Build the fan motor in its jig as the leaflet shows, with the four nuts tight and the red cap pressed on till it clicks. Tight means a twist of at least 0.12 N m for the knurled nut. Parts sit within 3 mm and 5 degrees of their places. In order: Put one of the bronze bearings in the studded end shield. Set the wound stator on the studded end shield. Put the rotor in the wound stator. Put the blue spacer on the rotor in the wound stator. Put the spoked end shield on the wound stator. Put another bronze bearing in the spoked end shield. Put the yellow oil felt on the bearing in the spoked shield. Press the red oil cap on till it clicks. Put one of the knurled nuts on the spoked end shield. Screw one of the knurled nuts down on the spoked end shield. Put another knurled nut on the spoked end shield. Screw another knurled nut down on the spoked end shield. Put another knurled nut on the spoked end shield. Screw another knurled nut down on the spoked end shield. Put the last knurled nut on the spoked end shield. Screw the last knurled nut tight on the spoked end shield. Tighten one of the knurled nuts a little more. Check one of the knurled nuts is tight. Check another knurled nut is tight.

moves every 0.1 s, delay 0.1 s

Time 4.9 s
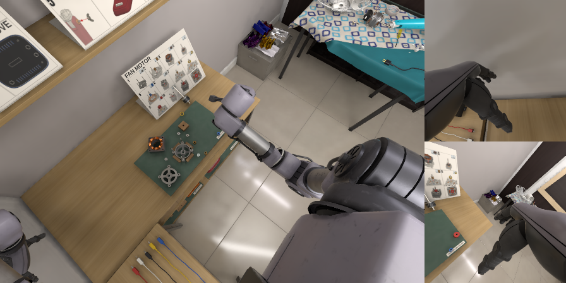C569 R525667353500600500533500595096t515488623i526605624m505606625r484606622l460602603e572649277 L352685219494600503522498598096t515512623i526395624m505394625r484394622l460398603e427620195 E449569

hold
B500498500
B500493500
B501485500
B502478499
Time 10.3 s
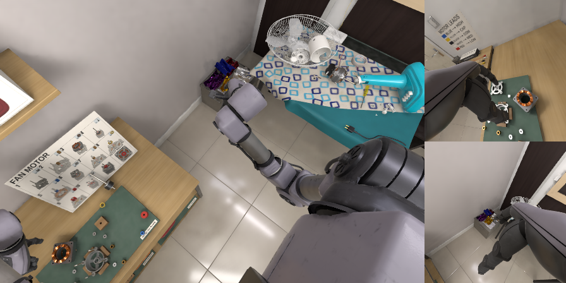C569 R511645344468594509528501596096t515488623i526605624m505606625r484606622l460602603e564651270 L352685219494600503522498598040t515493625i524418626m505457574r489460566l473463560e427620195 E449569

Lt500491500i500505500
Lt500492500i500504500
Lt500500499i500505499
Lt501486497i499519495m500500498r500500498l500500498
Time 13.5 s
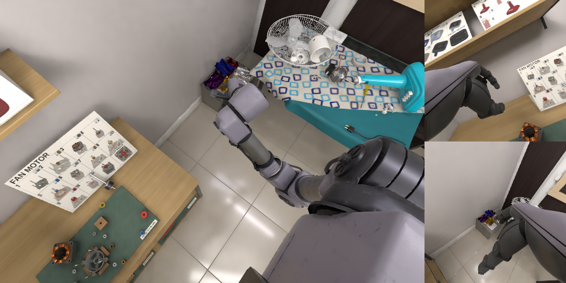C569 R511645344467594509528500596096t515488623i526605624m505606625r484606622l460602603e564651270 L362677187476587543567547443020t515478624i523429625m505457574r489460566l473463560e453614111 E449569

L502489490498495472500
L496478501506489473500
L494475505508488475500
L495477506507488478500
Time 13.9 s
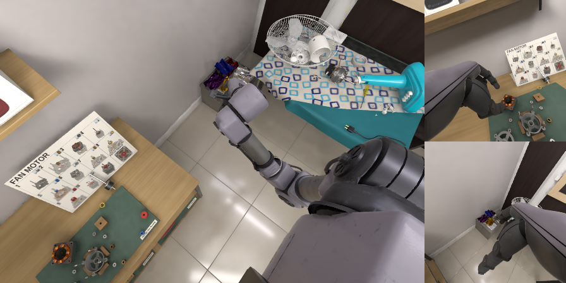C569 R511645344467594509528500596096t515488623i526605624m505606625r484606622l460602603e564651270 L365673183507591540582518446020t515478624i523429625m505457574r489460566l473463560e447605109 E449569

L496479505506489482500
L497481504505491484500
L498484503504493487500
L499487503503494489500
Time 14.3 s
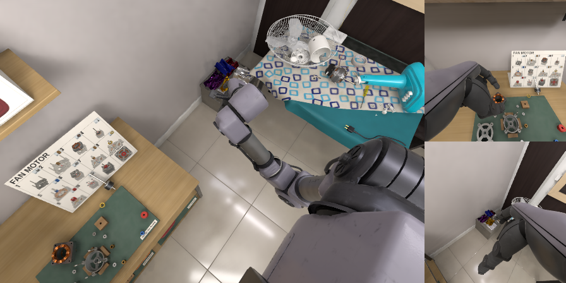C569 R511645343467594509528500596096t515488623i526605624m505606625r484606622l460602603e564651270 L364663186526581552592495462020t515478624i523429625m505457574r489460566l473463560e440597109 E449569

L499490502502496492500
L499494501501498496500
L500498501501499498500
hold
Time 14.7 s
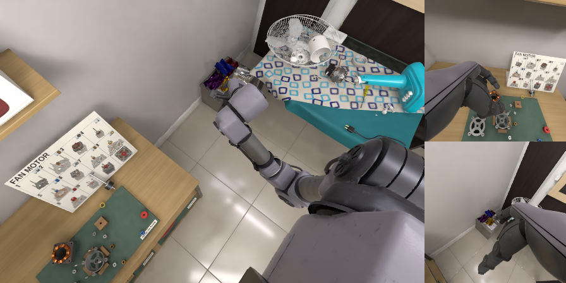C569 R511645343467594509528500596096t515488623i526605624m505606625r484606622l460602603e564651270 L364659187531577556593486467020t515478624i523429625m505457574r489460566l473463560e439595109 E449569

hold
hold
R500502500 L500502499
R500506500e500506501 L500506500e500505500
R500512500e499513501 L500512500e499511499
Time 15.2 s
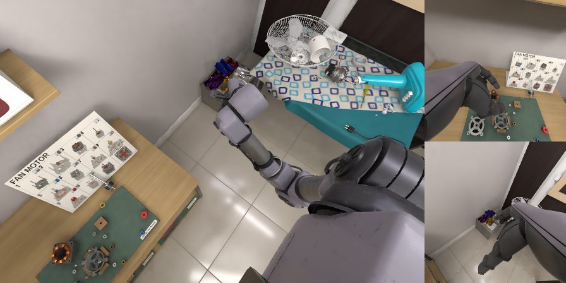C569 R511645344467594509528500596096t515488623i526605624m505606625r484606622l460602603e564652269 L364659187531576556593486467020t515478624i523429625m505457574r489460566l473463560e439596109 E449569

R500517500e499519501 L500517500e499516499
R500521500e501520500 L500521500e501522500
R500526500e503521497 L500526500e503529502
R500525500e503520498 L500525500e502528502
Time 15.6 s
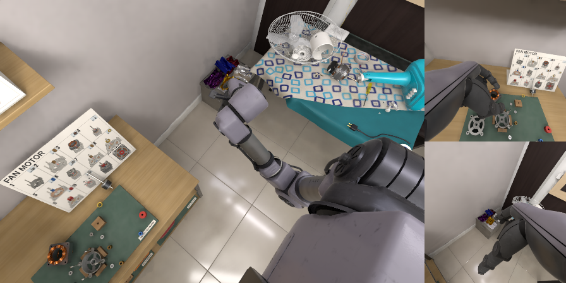C569 R511645344467594509528500596096t515488623i526605624m505606625r484606622l460602603e565652269 L364660187531576556593486467020t515478624i523429625m505457574r489460566l473463560e439598110 E449569

R500521499e501520499 L500521500e501523501
R500520499e500520500 L499520500e500521500
R500520500e500520501 L500520500e500520500
R500519500e500520502 L500519500e500518499
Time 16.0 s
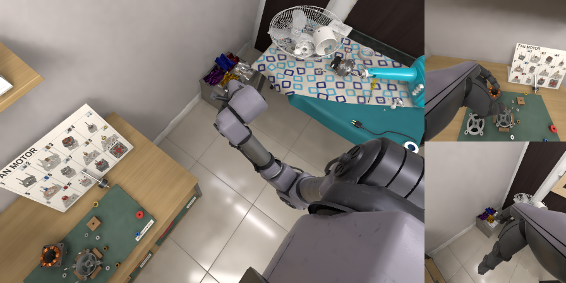C569 R511646343467594509528500596096t515488623i526605624m505606625r484606622l460602603e565652268 L364661187531576556593486467020t515478624i523429625m505457574r489460566l473463560e440599110 E449569

R500519500e500520501 L500519500e500519499
R500520500e500520501 L500520500e500521500
R500522500e500521500 L500522500e501522500
R500521500e500521501 L500521500e500521500
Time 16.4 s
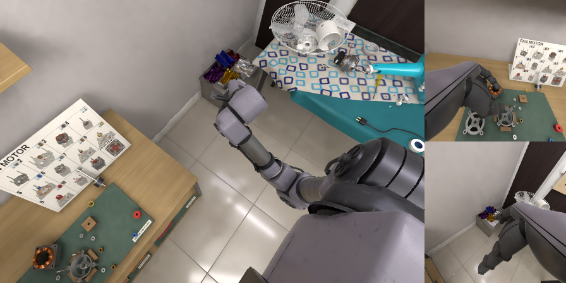C569 R511646343467594509528500596096t515488623i526605624m505606625r484606622l460602603e565651268 L364661187531576556593486467020t515478624i523429625m505457574r489460566l473463560e439597110 E449569

R500520500e500520501 L500520500e500520500
R500519500e500520501 L500519500e500519499
R500520500e499521501 L500520500e500520500
R500520500e499521501 L500521500e500521500
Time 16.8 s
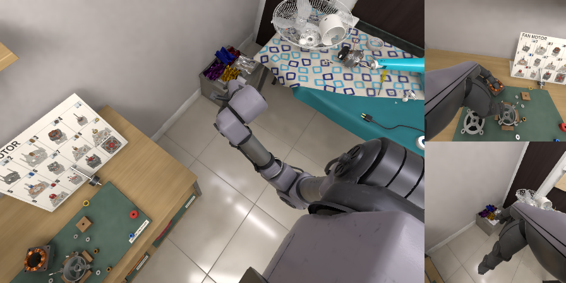C569 R511646343467594509528500596096t515488623i526605624m505606625r484606622l460602603e565653269 L364661187531576556593486467020t515478624i523429625m505457574r489460566l473463560e439598110 E449569

R500520500e500520501 L500520500e500520500
R500520500e500520501 L500519500e500519500
R500516500e498520503 L500516500e498514498
R500511500e496518504 L500512500e497508497
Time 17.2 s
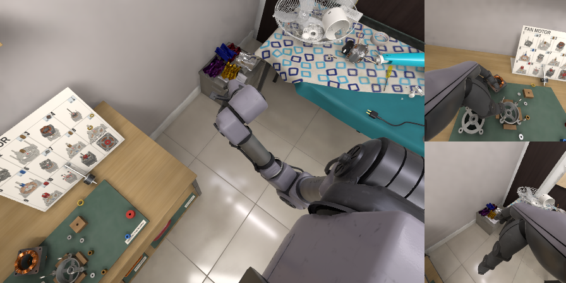C569 R511646343467594509528500596096t515488623i526605624m505606625r484606622l460602603e564653269 L364660187531576556593486467020t515478624i523429625m505457574r489460566l473463560e439597110 E449569

R499505500 L500505500
hold
R500501500
hold
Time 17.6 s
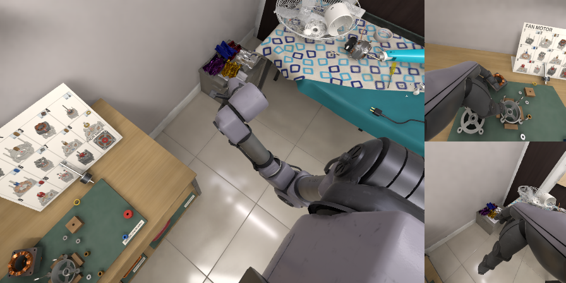C569 R511644343467594509528500596096t515488623i526605624m505606625r484606622l460602603e563651270 L364659187531576556593486467020t515478624i523429625m505457574r489460566l473463560e439594109 E449569

hold
hold
E508499
E528498
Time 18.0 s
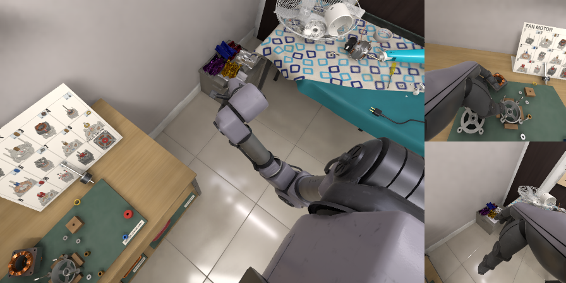C569 R512644343467594509529500596096t515488623i526605624m505606625r484606622l460602603e564651269 L364659188532576556593486467020t515478624i523429625m505457574r489460566l473463560e438594110 E449569

E556497
E587495
E614493
E637492
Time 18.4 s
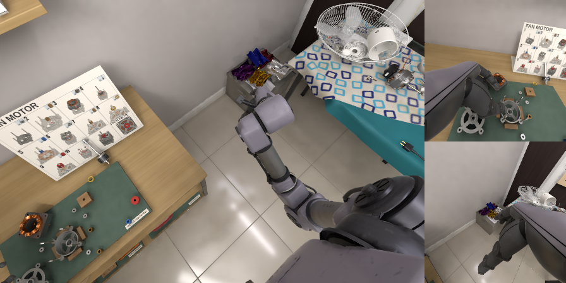C568 R545645334472594519557500582096t515488623i526605624m505606625r484606622l460602603e572652248 L356659232548576544578486439020t515478624i523429625m505457574r489460566l473463560e402595135 E468568

E654491
E661490
E661490
E652490
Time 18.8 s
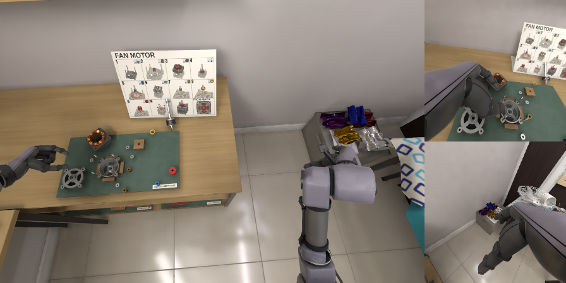C565 R594645292488594532593500536096t515488623i526605624m505606625r484606622l460602603e567652205 L380660314564576509530486406020t515478624i523429625m505457574r489460566l473463560e363595208 E502566

E637492
E615493
E588495
E555497
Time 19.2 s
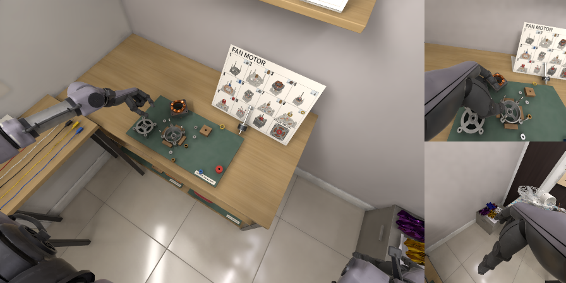C563 R610646231507594533598500479096t515488623i526605624m505606625r484606622l460602603e540653173 L444660367558576473474486405020t515478624i523429625m505457574r489460566l473463560e372596287 E535564

hold
hold
hold
hold
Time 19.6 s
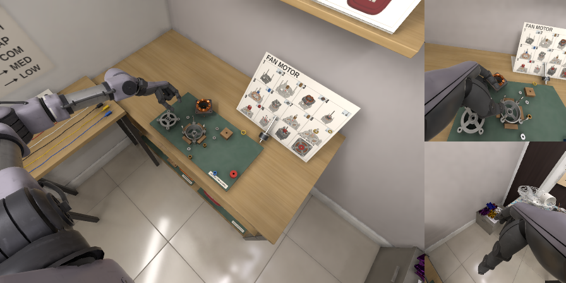C563 R609646216512594532594500465096t515488623i526605624m505606625r484606622l460602603e531653168 L463660373554576465461486409020t515478624i523429625m505457574r489460566l473463560e380596304 E543563

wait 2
L504500487504499506500t500499500
L509499473507499512500t500496500i500503500
L513499465508500513500t501493499i500506499l500500499
L514499464508500512500t500500501i500499500
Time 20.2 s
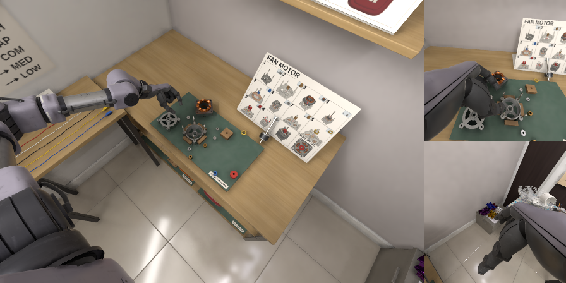C563 R609646216512594532594500465096t515488623i526605624m505606625r484606622l460602603e531653168 L465661366545585471463488408017t515476624i522431625m505457574r489460566l473463560e377587305 E543563

L514499464508500512500t500499500i500501500
L513499465509500513500t500491498i499509498m500500499r500500499
L513501466509500512500t502476492i498524492m500500497r500500497l500500498
L512506469508500511500t500502501i500499501m500500501r500501500l500500501
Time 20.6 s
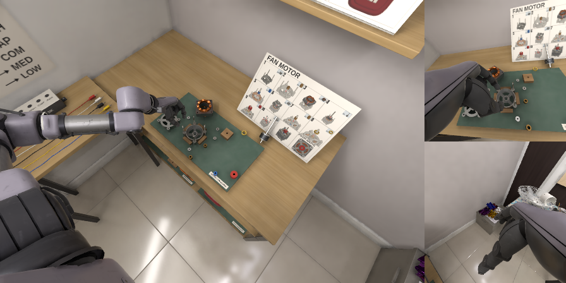C563 R609646216512594532594500465096t515488623i526605624m505606625r484606622l460602603e531653168 L470661351527595483465493406007t515469623i522438624m505457573r489460565l473463559e378608292 E543563

L511513473507500511500r500500501l500500501
L510522476506500511500m500500502
L508531479505500510500t500505501
L507541482504500509500
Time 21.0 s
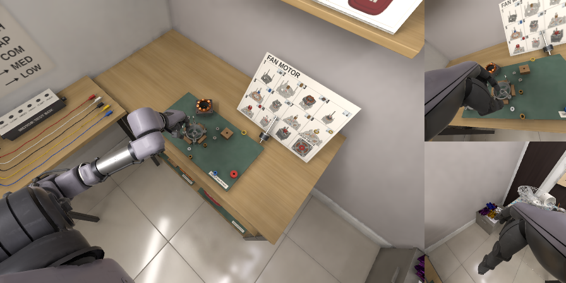C563 R609646216512594532594500465096t515488623i526605624m505606625r484606622l460602603e531653168 L474667340513599493467498406013t515473625i522434626m505457574r489460566l473463559e401642266 E543563

L506546485504500508500
L506548486504501507500
L504539489504501506500
L502520494
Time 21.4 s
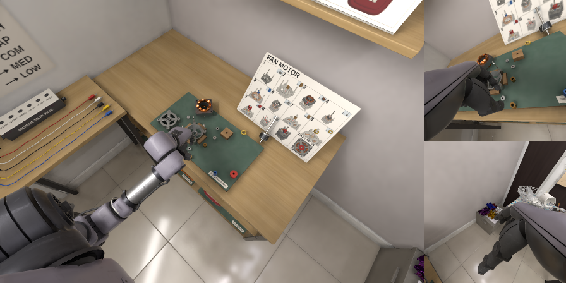C563 R609646216512594532594500465096t515488623i526605624m505606625r484606622l460602603e531653168 L476687334501600499467499406014t515474625i522434626m505457574r489460566l473463559e418651246 E543563

hold
hold
hold
hold
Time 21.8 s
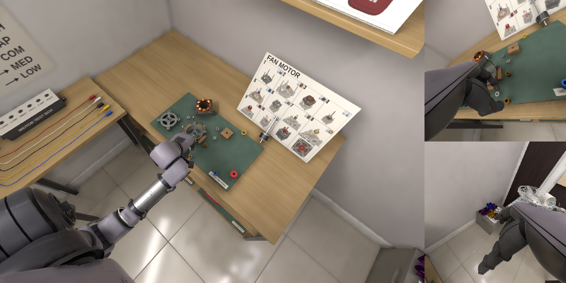C563 R609646216512594532594500465096t515488623i526605624m505606625r484606622l460602603e531653168 L476690333500600501467500406014t515474625i522434626m505457574r489460566l473463559e419651245 E543563

L501509499
L501519499
L501520499
L500516499
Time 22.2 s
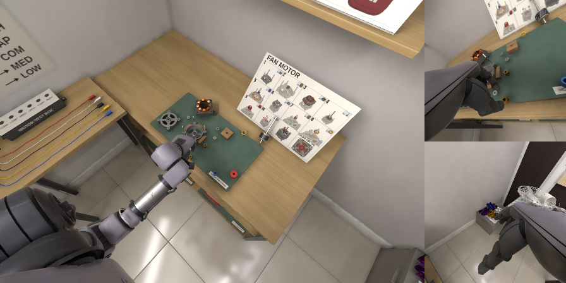C563 R609646216512594532594500465096t515488623i526605624m505606625r484606622l460602603e531653168 L476695333499600500467500406014t515474625i522434626m505457574r489460566l473463559e420651244 E543563

L500512500
L500510500
L500506500
hold
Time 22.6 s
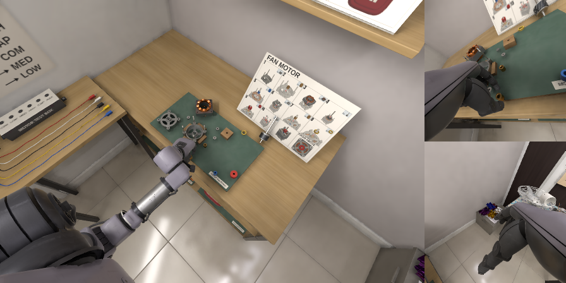C563 R609646216512594532594500465096t515488623i526605624m505606625r484606622l460602603e531653168 L476700332500600500467500406014t515474625i522434626m505457574r489460566l473463559e421651243 E543563

hold
hold
Lt500495500i500504500
Lt500494500i500506500
Lt500494500
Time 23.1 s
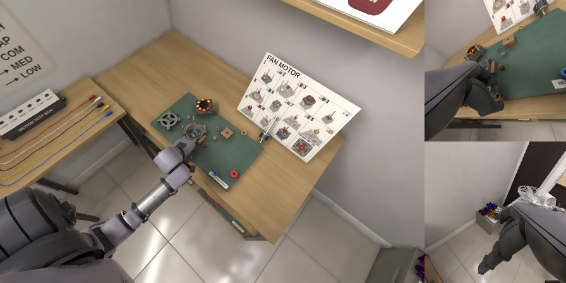C563 R609646216512594532594500465096t515488623i526605624m505606625r484606622l460602603e531653168 L476700332500600500467500406010t515471625i522435626m505457574r489460566l473463559e420651243 E543563

Lt500495500i500506500
Lt500495500i500506500
Lt500499500i500503500
Lt501495498i500505498m500500499r500500499l500500499
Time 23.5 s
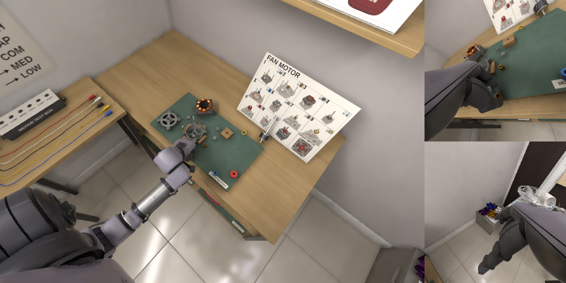C563 R609646216512594532594500465096t515488623i526605624m505606625r484606622l460602603e531653168 L476700332500600500467500406004t515467625i521441627m505457574r489460566l473463559e420651243 E543563

Lt501493497i500506497m500500497r500500497l500500498
L500497500t501491497i500508497l500500497
L500491500m500500497r500500497
L500485500t501493499m500500497r500500497l500500498
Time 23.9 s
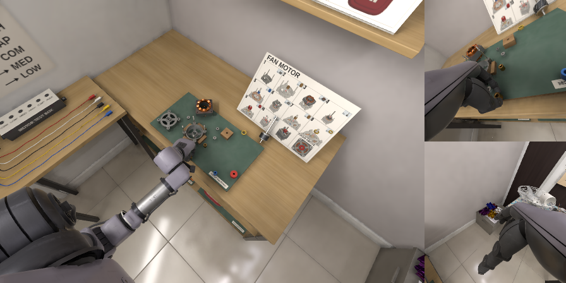C563 R609646216512594532594500465096t515488623i526605624m505606625r484606622l460602603e531653168 L476699332500600500467500406002t515466624i521441626m505457572r489460563l473463557e420651243 E543563

L500479500m500500497l500499498
L500481500
L500490500t502492498m500500497r500499498l500499498
hold
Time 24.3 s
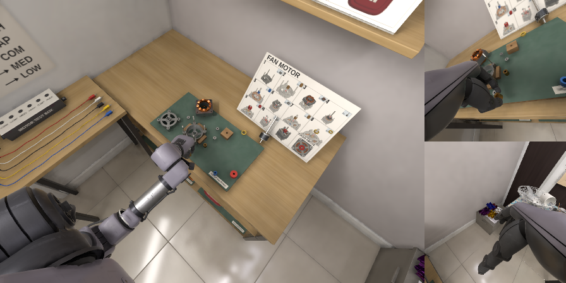C563 R609646216512594532594500465096t515488623i526605624m505606625r484606622l460602603e531653168 L476692332500600501467501406002t514466625i521442626m505457568r489460560l473462555e420651244 E543563

hold
Lt501494499i499505499
Lt500498500i500502500
Lt500501500i500500499m500500501r500500501
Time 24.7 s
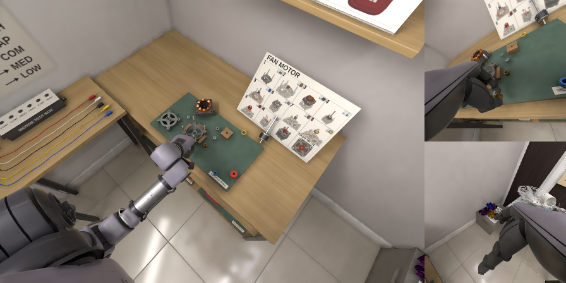C563 R609646216512594532594500465096t515488623i526605624m505606625r484606622l460602603e531653168 L476692332500600500467500406002t515466625i521441626m505457566r488459559l473461554e420651244 E543563

hold
Lt500501500i500499500
Li500499500
Lt500503500i500497500
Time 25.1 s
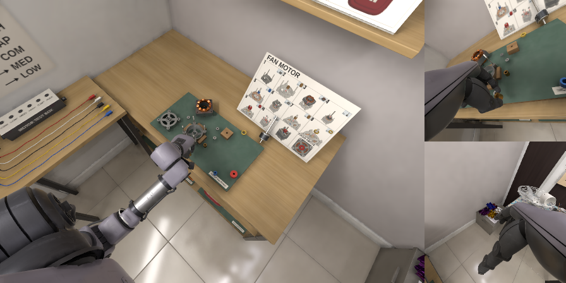C563 R609646216512594532594500465096t515488623i526605624m505606625r484606622l460602603e531653168 L476692332500600500467500406005t514468625i522440626m505457567r488459560l473461554e420651244 E543563

Lt501506500i501494500m500500502r500501502l500501502
Lt501506499m500500504r500501504l500501504
Lm500500505r500501504l500501504
Lm500500504r500500504l500500503
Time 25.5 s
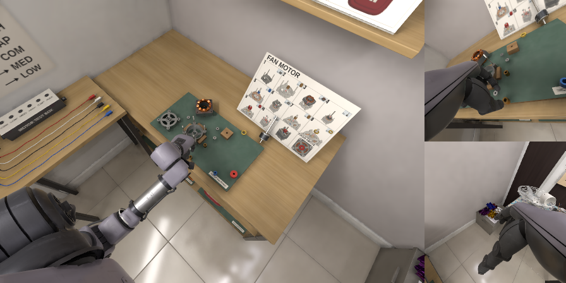C563 R609646216512594532594500465096t515488623i526605624m505606625r484606622l460602603e531653168 L476692332500600500467500406013t515473625i522434626m505457570r489460563l473462556e420651244 E543563

Lm500500503l500500502
hold
Ll500500501
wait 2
L506489505500507500500
